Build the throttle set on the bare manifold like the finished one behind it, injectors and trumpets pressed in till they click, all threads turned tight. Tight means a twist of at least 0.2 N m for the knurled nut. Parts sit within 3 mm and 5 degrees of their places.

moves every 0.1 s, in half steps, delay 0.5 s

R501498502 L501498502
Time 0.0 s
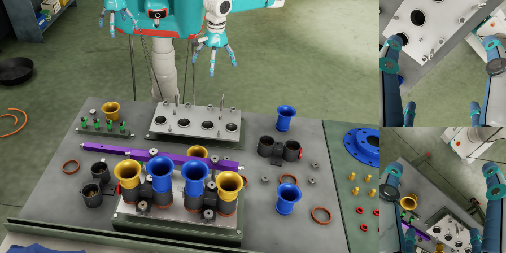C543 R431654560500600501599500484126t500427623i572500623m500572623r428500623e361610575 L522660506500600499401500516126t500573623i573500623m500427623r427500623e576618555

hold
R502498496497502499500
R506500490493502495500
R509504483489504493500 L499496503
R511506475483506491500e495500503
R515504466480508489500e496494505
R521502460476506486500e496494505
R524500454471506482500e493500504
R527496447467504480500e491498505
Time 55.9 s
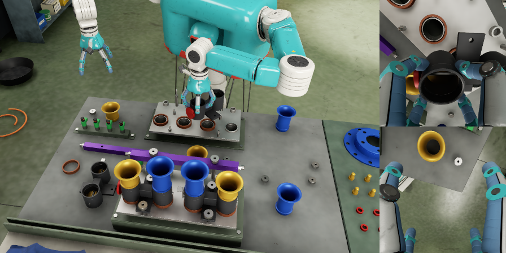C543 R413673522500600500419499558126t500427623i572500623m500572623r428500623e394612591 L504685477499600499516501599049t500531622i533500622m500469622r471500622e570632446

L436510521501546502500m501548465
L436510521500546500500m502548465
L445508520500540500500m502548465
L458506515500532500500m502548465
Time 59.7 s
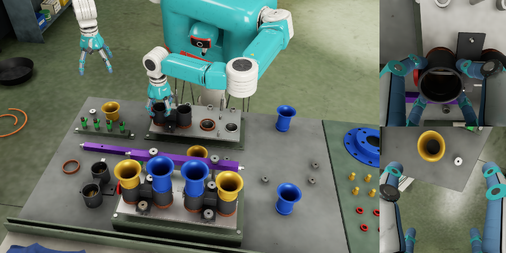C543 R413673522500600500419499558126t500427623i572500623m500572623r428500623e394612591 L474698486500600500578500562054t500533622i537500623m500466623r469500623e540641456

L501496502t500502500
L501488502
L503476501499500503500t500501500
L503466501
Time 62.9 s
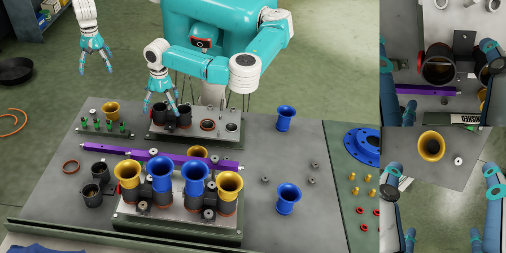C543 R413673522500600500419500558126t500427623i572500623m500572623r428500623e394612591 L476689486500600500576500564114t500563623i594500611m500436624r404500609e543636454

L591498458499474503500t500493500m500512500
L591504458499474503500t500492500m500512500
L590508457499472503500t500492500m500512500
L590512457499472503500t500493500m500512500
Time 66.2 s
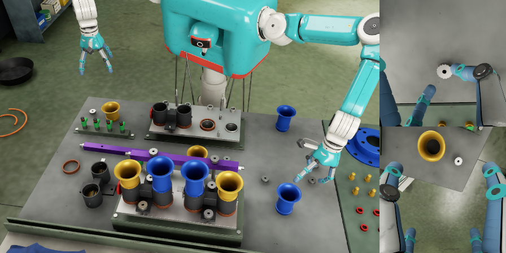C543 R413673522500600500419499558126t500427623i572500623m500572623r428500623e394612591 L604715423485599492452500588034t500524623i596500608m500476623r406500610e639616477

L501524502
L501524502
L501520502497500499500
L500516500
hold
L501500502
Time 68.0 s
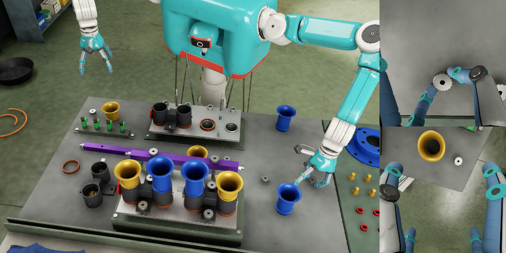C543 R413673522500600500419499558126t500427623i572500623m500572623r428500623e394612591 L604722423485598491452501588021t500518623i594500610m500483622r408500612e638620474

Li494500504
L498496501
L497480502i495500503r504500503
L494462506500498500500
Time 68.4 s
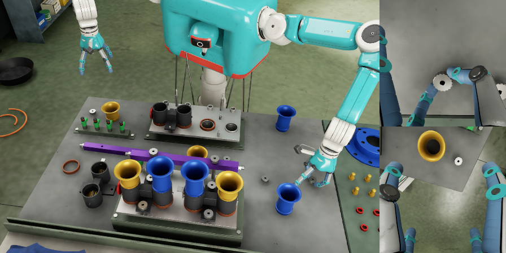C543 R413673522500600500419499558126t500427623i572500623m500572623r428500623e394612591 L604722423485599491452501588021t500517622i588500615m500483622r410500614e638620474

L480448514499494498500
L461444528500490500500
L438450541500488500500
L421460551500484500500
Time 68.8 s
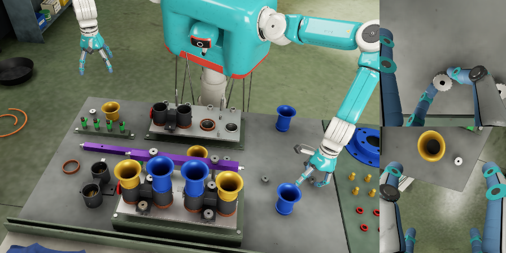C543 R413673522500600500419499558126t500427623i572500623m500572623r428500623e394612591 L603721423485599491452501588021t500517622i582500619m500483622r414500617e638619475

L413468557500484500500
L411472558500484500500
L411474558501482502500
L409474558501482502500
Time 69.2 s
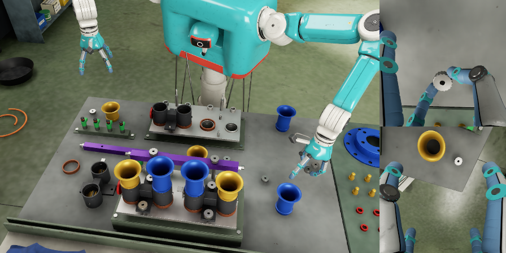C543 R413673522500600500419499558126t500427623i572500623m500572623r428500623e394612591 L595710428486599490446501584021t500517622i580500620m500483622r415500617e639613478

L410474557500484500500e473530458
L411474558500484500500
L409472558500482500500
L411474558500482500500
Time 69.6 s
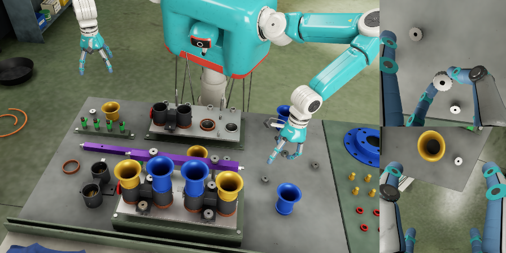C543 R413673522500600500419499558126t500427623i572500623m500572623r428500623e394612591 L575704441488599489436501577021t500517622i580500620m500483622r415500617e638615476

L410474557501484502500
L409474558501484502500
L410474559500482500500
L411474558500482500500e372530452
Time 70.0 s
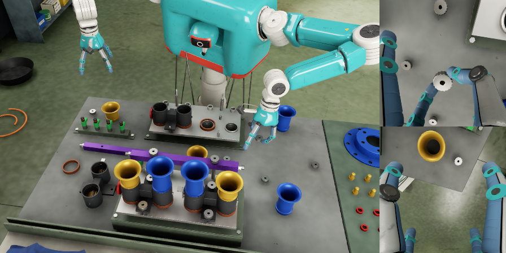C543 R413673522500600500419499558126t500427623i572500623m500572623r428500623e394612591 L555698453489599487427501569021t500517622i580500620m500483622r415500617e630623465

L410474559500484500500
L411474558498484501500
L411476558500482500500
L410478559500482500500
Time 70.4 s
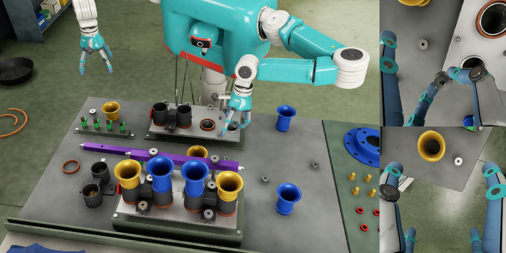C543 R413673522500600500419499558126t500427623i572500623m500572623r428500623e394612591 L535693466490599486419501559021t500517622i580500620m500483622r415500617e609634451

L408480560501484502500
L408486560501484502500
L415492556498484501500
L425500550498488501500
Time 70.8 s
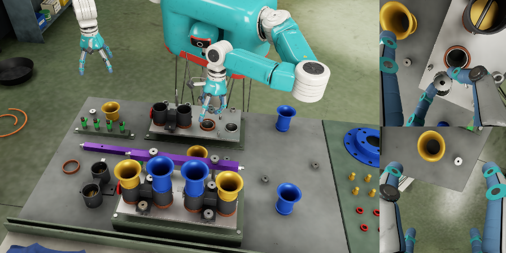C543 R413673522500600500419499558126t500427623i572500623m500572623r428500623e394612591 L515688478493599484412501548021t500517622i580500620m500483622r415500617e579637445

L441518539501490502500
L464538526501494502500
L484546512
L496542505
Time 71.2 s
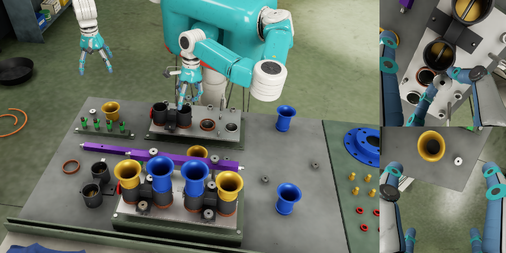C543 R413673522500600500419499558126t500427623i572500623m500572623r428500623e394612591 L495685491494598484407501537021t500517622i580500620m500483622r415500617e551638450

L501524502
hold
hold
L501496502500498500500
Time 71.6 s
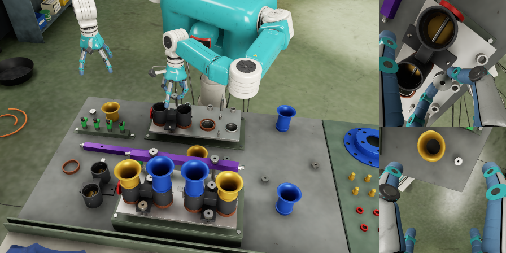C543 R413673522500600500419499558126t500427623i572500623m500572623r428500623e394612591 L486693497495599484405501532021t500517622i580500620m500483622r415500617e541643455

hold
hold
L501498502
L501502502
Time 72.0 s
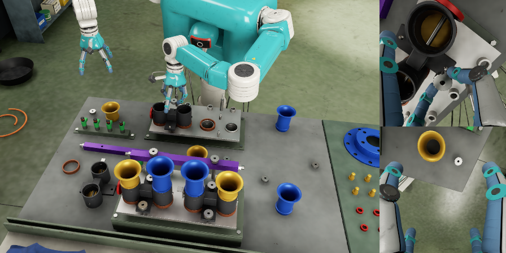C543 R413673522500600500419499558126t500427623i572500623m500572623r428500623e394612591 L486696497495598484405500532021t500517622i580500620m500483622r415500617e541645456

L501506502
L501508502
L501508502
L503508501
L503510501
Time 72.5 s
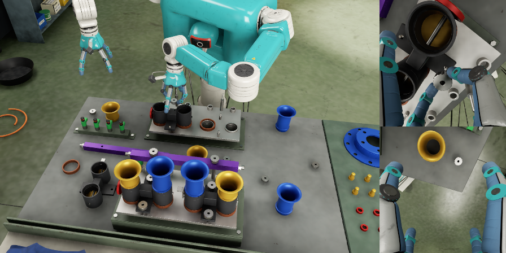C543 R413673522500600500419499558126t500427623i572500623m500572623r428500623e394612591 L486696497495599484405500531021t500517622i580500620m500483622r415500617e541645456

L501510502
L501508502
L501508502
L501508502
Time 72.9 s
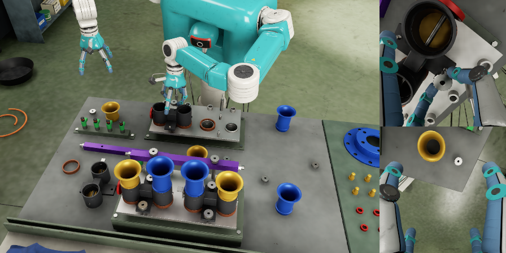C543 R413673522500600500419499558126t500427623i572500623m500572623r428500623e394612591 L486699497495599484405500531021t500517622i580500620m500483622r415500617e541646456

L501508502
L501508502
L501506502
L501502502
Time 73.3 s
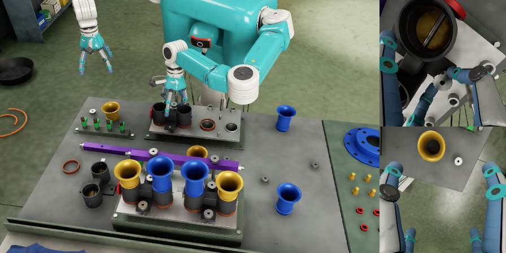C543 R413673522500600500419499558126t500427623i572500623m500572623r428500623e394612591 L486701497495599484405500531021t500517622i580500620m500483622r415500617e542648456

hold
L501498502
hold
Lt500492496i499500500m500510496r499500500
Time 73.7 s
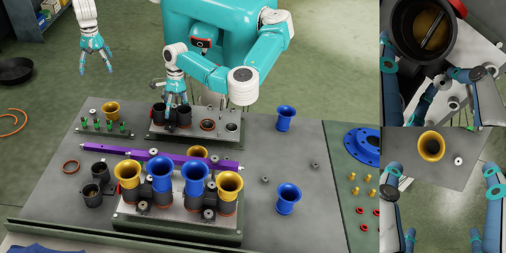C543 R413673522500600500419499558126t500427623i572500623m500572623r428500623e394612591 L486704497495599484405500531021t500517622i580500620m500483622r415500617e542649456

Lt500498499i499500500m500502499
Lt500501500i501500500m500499500
Lt500503500i501500500m500498500
Lt500504500m500497500r499500500
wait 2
Li503500498r497500498
L501492502t500501500i508500495m500498500r493500495
